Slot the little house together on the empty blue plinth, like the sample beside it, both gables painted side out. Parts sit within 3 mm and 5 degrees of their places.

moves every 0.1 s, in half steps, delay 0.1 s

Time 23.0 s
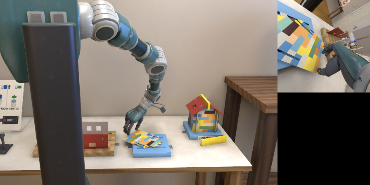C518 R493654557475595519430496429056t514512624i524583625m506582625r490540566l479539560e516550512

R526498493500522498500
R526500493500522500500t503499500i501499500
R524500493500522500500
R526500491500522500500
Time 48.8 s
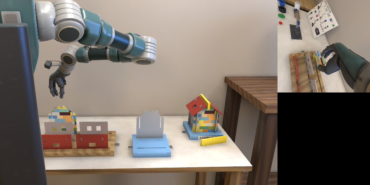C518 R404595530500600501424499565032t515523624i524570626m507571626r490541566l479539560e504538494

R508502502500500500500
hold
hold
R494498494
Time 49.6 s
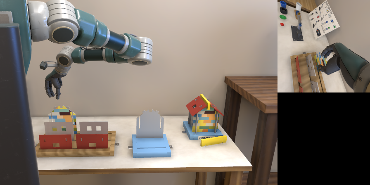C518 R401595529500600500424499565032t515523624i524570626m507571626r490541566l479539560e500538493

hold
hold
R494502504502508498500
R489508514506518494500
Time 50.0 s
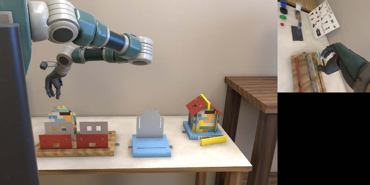C518 R402595529500600500424499565032t515523624i524570626m507571626r490541566l479539560e501538492

R485516527510532488500
R480522541513544482500
R476526549515554481500
R474528553515558477500
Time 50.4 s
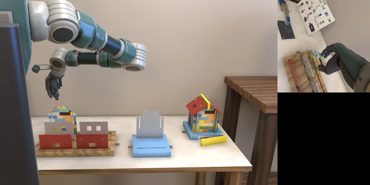C518 R400598535508600505439501580032t515523624i524570626m507571626r490541566l479539560e492546496

R474530555513558474500
R474530553509556474500e385540532
R480530545507550476500e397526526
R487528536505540480500
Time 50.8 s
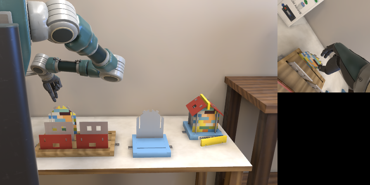C518 R395605547527596505477501597032t515523624i524570626m507571626r490541566l479539560e470557502

R495522522504524488500
R500514508502510496500
R504508500
hold
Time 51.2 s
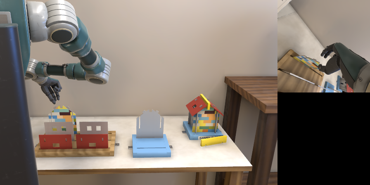C518 R394610552536593501497500600032t515523624i524570626m507571626r490541566l479539560e458560504

hold
hold
hold
hold
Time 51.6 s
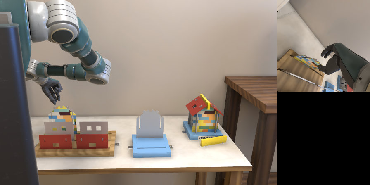C518 R394610552536593501497500600032t515523624i524570626m507571626r490541566l479539560e458560504

R498498498
hold
hold
R500498498
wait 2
R500504498t500505500i500494500m500494500
R504512498502500498500
R510526496t500505500i500494500m500494500
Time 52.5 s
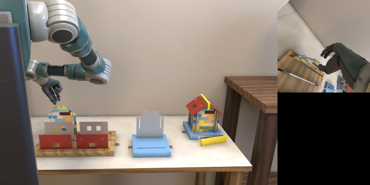C518 R394611553536593501497500600027t515526624i524567626m507568626r490541566l479539560e458560504

R514536497t500504500i500494500m500494500
R516542497t500504500i500494500m500494500
R516542499t500504500i500494500m500494500
R516542499t500505500i500494500m500494500
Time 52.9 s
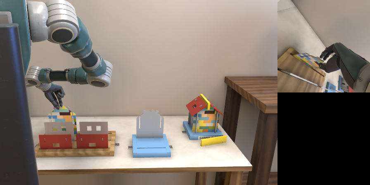C518 R398619553537593502497500600014t515531624i524559626m507560626r490541566l479539560e460562502

R516538497t500505500i500494500m500494500
R512528496t500505500i500493500m500494500
R506518498t499505500m500495499
R502510498t500501499i499497499m500498499
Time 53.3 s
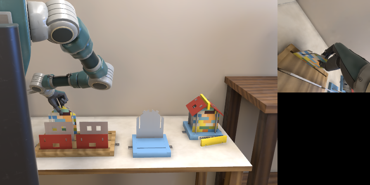C518 R401626553537593502497499600002t515536625i525553626m507553626r490541566l479539560e461565499

Rt501512496i498494497m499495497r500500499l500500499
Rt503523490i497489495m499491494r500500497l500500497
Rt504530486i496486494m499488493l501500497
Rr500500497
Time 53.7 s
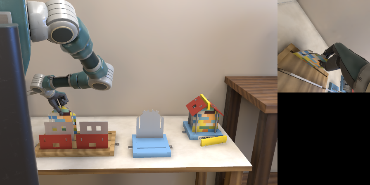C518 R401627553537593502497499600000t515537624i525551625m507551624r490541564l478539558e461565499

Ri495486494r500500497l501501498
Rl501501498
Rr500500497l500500498
Rm496488494l500500498
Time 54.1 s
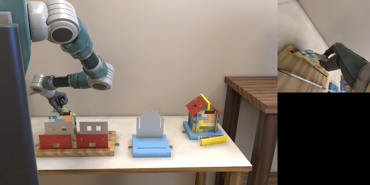C518 R401627553537593502497499600000t515538624i521551626m508551624r490541560l479540555e461565499

Ri499485493r500501497l500500498
Rt505528487
hold
Rt503529487i493489495r500500499
Ri493488495
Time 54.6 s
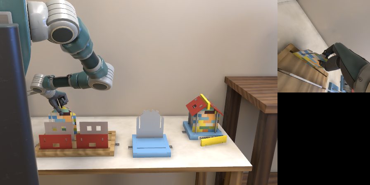C518 R401627553537593502497499600000t517537624i527550625m508550625r490541558l479540553e461565499

Rt502529487
Ri496488495
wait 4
R498492496
R498480496e504488508
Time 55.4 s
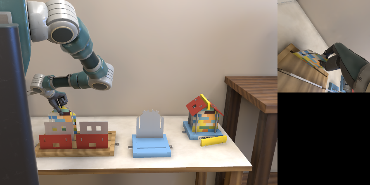C518 R401627553537593502497499600000t516538624i525551626m508551625r490541557l479540552e461565499

R498464498
R498452498
R498458496
R498466498
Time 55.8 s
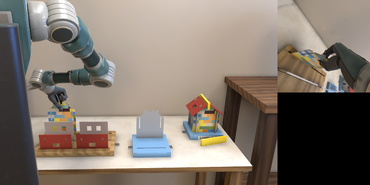C518 R401620553537593502497499600000t516538624i525551626m509551625r490541557l479540552e463562500

R498482498
hold
hold
hold
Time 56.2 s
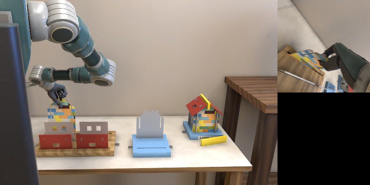C518 R401617553537593502497499600000t516538624i525551626m509551625r490541557l479540552e463561501

hold
R500496496
R502494496
R510488494
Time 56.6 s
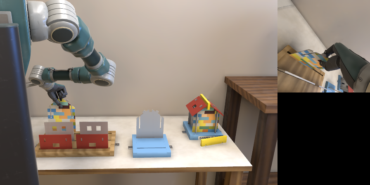C518 R401617553537593502497499600000t516538624i525551626m509551625r490541557l479540552e463561501

R518482493
R530470489
R545460486
R561450480500500498500
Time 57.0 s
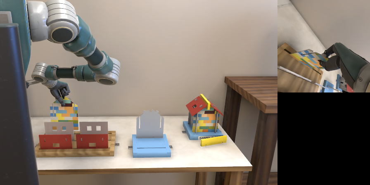C518 R406612551537593502497499600000t516538624i525551626m509551625r490541557l479540552e468560501

R573444477
R581440475500500498500e583450487
R587438473
R593442472500500498500
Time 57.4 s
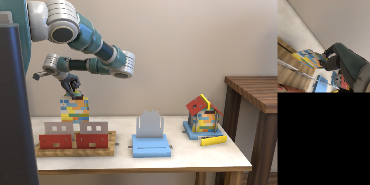C518 R422601547538593503496499600000t516538624i525551626m509551625r490541557l479540552e483552498

R595450472
R597462470498500496500
R601472470
R603486468500500498500
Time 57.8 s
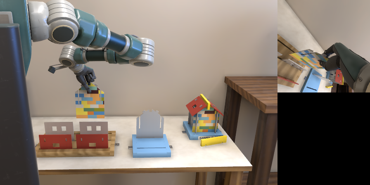C518 R443592541539592502496499600000t516538624i525551626m509551625r490541557l479540552e502538490

R603496468500500498500
R603510468
R603518470500500498500
R601528470500500498500
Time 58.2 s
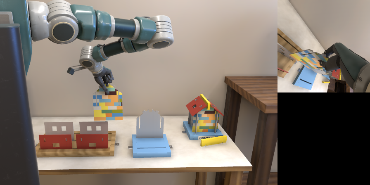C518 R466592535540592503496499600000t516538624i525551626m509551625r490541557l479540552e516518478

R599536470500500498500
R599542470500500498500
R599544470500500498500
R597546470500500498500
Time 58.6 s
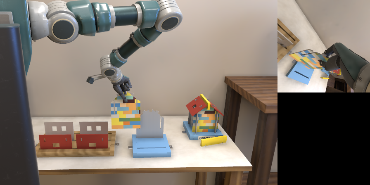C518 R488601529541591503496499600000t516538624i525551626m509551625r490541557l479540552e520501470

R591546470500500498500
R583544473
R571542477500500498500
R557536482
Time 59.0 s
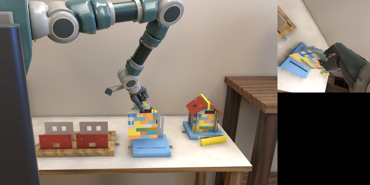C518 R507611524542591503496499600000t516538624i525551626m509551625r490541557l479540552e520496469

R541532486500500498500
R524522491
R512514494
R504506496
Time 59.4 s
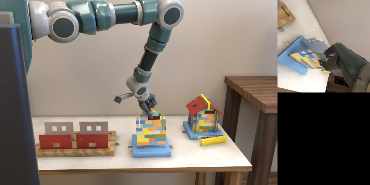C518 R515618522543590503496499600000t516538624i525551626m509551625r490541557l479540552e520499469

hold
R498500498
hold
hold
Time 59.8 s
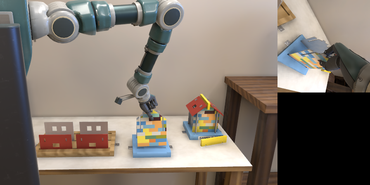C518 R516619522543590503496499600000t516538624i525551626m509551625r490541557l479540552e520500469

hold
hold
hold
hold
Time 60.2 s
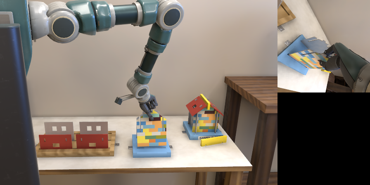C518 R516619522543590503496499600000t516538624i525551626m509551625r490541557l479540552e520500469

hold
hold
hold
hold
R496498500500498498500
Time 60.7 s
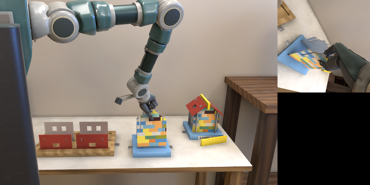C518 R516619522543590503496499600000t516538624i525551626m509551625r490541557l479540552e520500469

hold
R496500500
R498500500502500498500
R498500500
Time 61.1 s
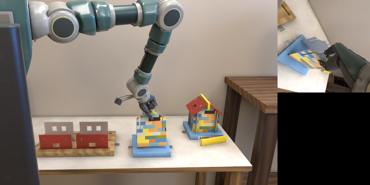C518 R515619522544590503495499600000t516538624i525551626m509551625r490541557l479540552e520500470

hold
hold
hold
R498500498
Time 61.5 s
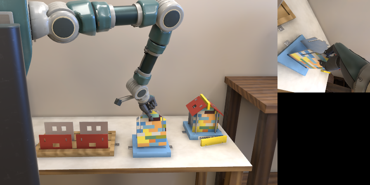C518 R515619522544590504495498600000t516538624i525551626m509551625r490541557l479540552e520501470

R496502498
R494506498
R494508498
R492510498
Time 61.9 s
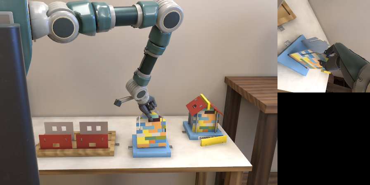C518 R515621522544589504495498600000t516538624i525551626m509551625r490541557l479540552e520502470

R492510496
R494508490504500500500
R499504486508500500500
R503504484510500502500
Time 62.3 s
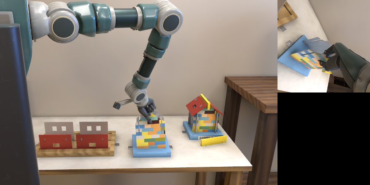C518 R514623521544589506495496600000t516538624i525551626m509551625r490541557l479540552e520505471

R505506484510498504500
R508510488506500506500
R508512494502500506500
R506510498502500504500
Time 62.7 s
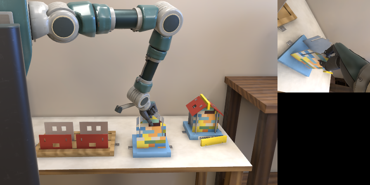C518 R516625519541591511495491599000t516538624i525551626m509551625r490541557l479540552e520506471

R504506498
R500502498500500502500
hold
hold
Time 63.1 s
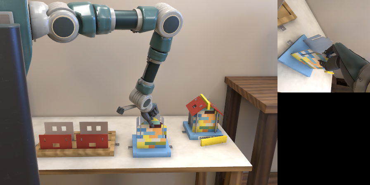C518 R517627519539591511495490599000t516538624i525551626m509551625r490541557l479540552e520507471

hold
R498500500t503522491i497491496m497490495
Rt501507498i499497499m499497499
R498500498t500499500i500501500m500501500
Rt500499500i500501500
R498498498t500499500i500502500m500502500
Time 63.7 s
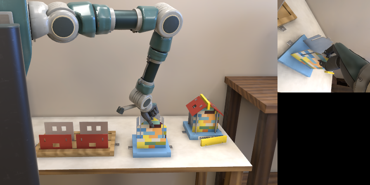C518 R516627519539591511495490599000t516537624i525552626m509552626r490541557l479540552e520507471

R498496498t500498500i500502500m500502500
R494490498t500495499i500508500m500507499r500500501l500500501
R490480498t500490500i499511499m499512499r500500503
R484466499t500489500i499512499m499513499r500499503l500499505
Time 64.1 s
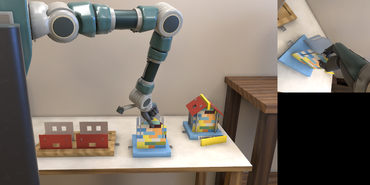C518 R516626519539591511495490599007t515534624i525556626m509556625r490541557l478540553e520506471

R478454499t500494501i499509500m498508501r500499506
R472444499t500499500l500500503
R466444501m499501500r500500504l501500502
R452456506500500504500
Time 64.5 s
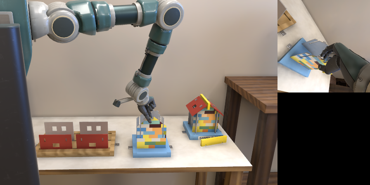C518 R512617519539591511495490599029t515525625i524568625m507568626r490540564l478539557e520499469

R436472512498500510500l500500502
R419490519495500514500r500500501l500500501
R405504522495500516500
R399514524495500518500
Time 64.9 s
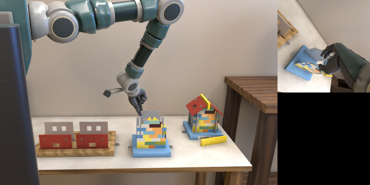C518 R499611522534594509495492600028t515525624i524569626m506568625r490540566l478539559e520497469

R399518524495500518500
R399520524497500518500
R401520524497500518500
R401520524495500518500
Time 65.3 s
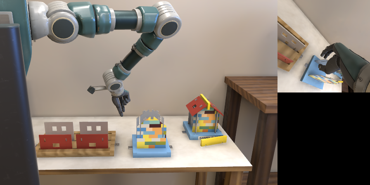C518 R478615527521597506496494600028t515525624i524569626m506568625r490540566l479539559e520509472

R401518524495500518500
R401518524495500518500e475564529
R405520522497500518500
R419522519497500516500
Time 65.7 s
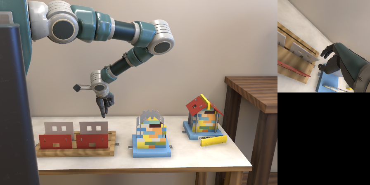C518 R456619532508600502497498600028t515525624i524569626m506568625r490540566l479539559e515524478

R437524514498500512500
R462520507
R482514501500500502500
hold
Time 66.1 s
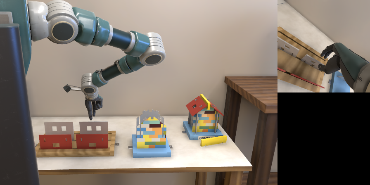C518 R442624536500600500497500600028t515525624i524569626m506569625r490540566l479539559e510534482

hold
hold
hold
R498504498t500502500i500496500m500498500
R498510496502500502500t500504500i500494500m500496500
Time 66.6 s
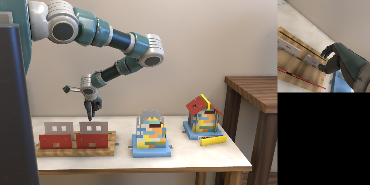C518 R442625536500600500497500600028t515525624i524569626m506569625r490540566l479539559e509535482

R498520496t500504500i500494500m500496500
R500526496t499504500i500494500m500496500
R498530496t499504500i500494500m500496500
R498530498i500494499m500496500
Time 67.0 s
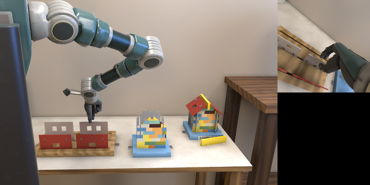C518 R441629536499600501497499600018t515530624i524562626m506564625r490540566l479539559e509538482

R498522498t500504500i500494499m500496500
R500514498t500504500i500495500m500496500
Rt500504500i500496500m500495500
Rt500504500i500496500m500495500
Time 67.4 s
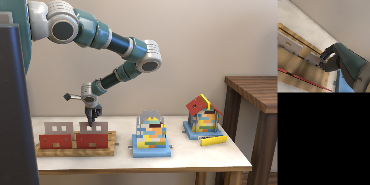C518 R441634536499600501497499600007t515534624i524554625m506559625r490540566l479539559e507541482

Rt500502500i500498500m500495500
Rt500499500i499500500m500495500
Rt501506498i498496499m500498499
Rt502518493i497491496m499495496r500500498l500500498
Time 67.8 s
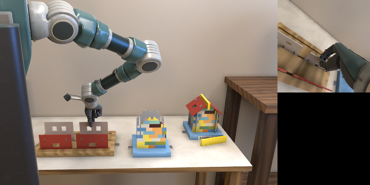C518 R441634536499600501497499600002t515535625i524553626m506553625r490540566l479539559e507541482

Rt503528488i497486494m499491494r500500497l501500497
Rt503529487i496485493m499489493r500500497
R498498496m499489494r500500497l501501497
Rt503527488r500500497
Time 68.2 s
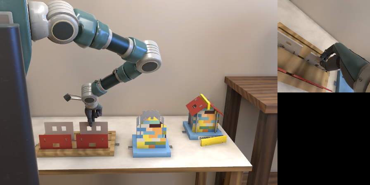C518 R442634536499600501497499600000t515539624i523552626m507552624r490540563l479539557e507541482

Rt506526488i501484493
hold
Ri503486494
hold
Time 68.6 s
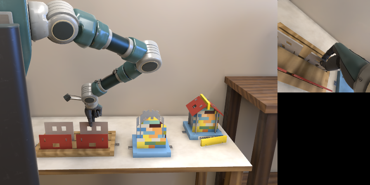C518 R441634536499600501497499600000t515539624i517552625m506552624r490540561l479540555e507541482

hold
Rt504526488
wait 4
R498490498
R498478498
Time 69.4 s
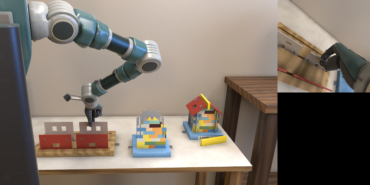C518 R441634536499600501497499600000t516539624i521552626m506552624r490540561l479540555e507541482

R500462498
R500454496
R500458498
R498470498
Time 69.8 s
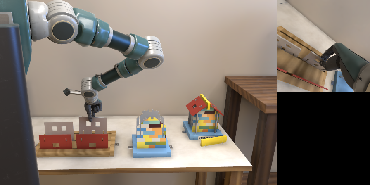C518 R442627536499600501497499600000t517539624i521552626m506552624r490540561l479540555e509537482

R498484498
hold
hold
R500490498
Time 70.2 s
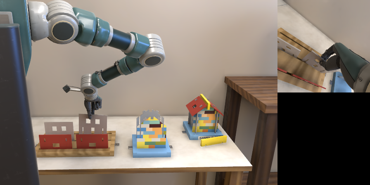C518 R441624536499600501497499600000t517539624i521552626m506552624r490540561l479540555e510535482

R500478498
R498460498
R500444498500502500500
R504432496500504500500
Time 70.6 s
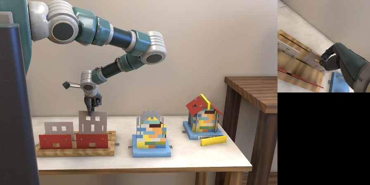C518 R442618536498600501497499600000t517539624i521552626m506552624r490540561l479540555e511533481

R514424497500510500500
R526428497500518498500
R538436497500528498500
R550450496500536498500
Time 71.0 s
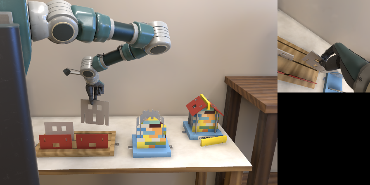C518 R446604536499600501507499600000t517539624i521552626m506552624r490540561l479540555e515523480

R562462494500544498500
R570472495498550498500
R574474495498552500500
R574474495498552498500
